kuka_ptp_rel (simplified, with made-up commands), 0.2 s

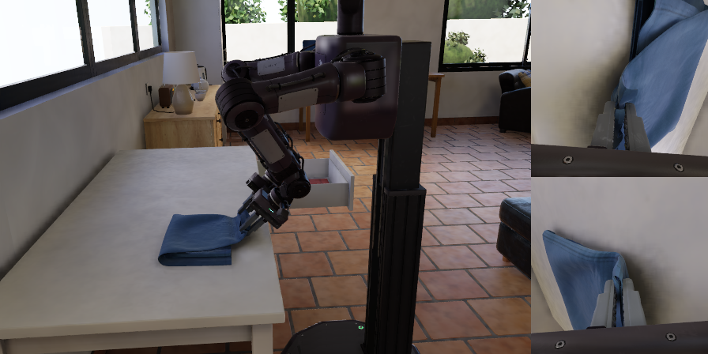R joints 85 16 -144 122 -22 -76 74, 362 -65 210, 70 14 -70, -71 0 -71, 7. L joints 85 16 -144 123 -23 -76 76, 357 68 209, 70 -14 -70, 71 0 71, 10. Torso joints 759. Base. Camera 373 1298 771, -6 -95 -31, -100 7 -2

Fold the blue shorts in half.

R: PTP_REL {A1 -0.01, A2 -0.11, A3 -0.10, A4 -0.08, A5 0.10, A6 0.00, A7 0.03}
R: GRIP(7.4)
L: PTP_REL {A1 -0.31, A2 0.26, A3 0.24, A4 -0.13, A5 -0.11, A6 -0.09, A7 -0.11}
L: GRIP(5.0)
